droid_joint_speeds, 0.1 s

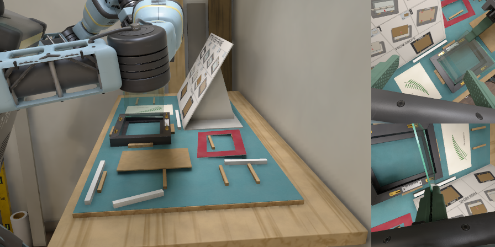R joints 120 3 -81 82 -83 70 -91, 485 155 180, 4 51 -86, 15 85 51, 1. L joints 101 64 -39 109 -80 94 -11, 490 307 274, 36 -43 -83, -82 -57 -6, 110. Torso joints 418. Base. Camera 333 -789 384, 23 91 -34, 97 -25 -2

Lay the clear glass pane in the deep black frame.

[0.00, 0.09, -0.05, 0.30, -0.21, -0.17, 0.28, 1.00, 0.00, 0.00, 0.00, 0.00, 0.00, 0.00, 0.01, 0.00, 0.000, 0.000, 0.000, 0.00]
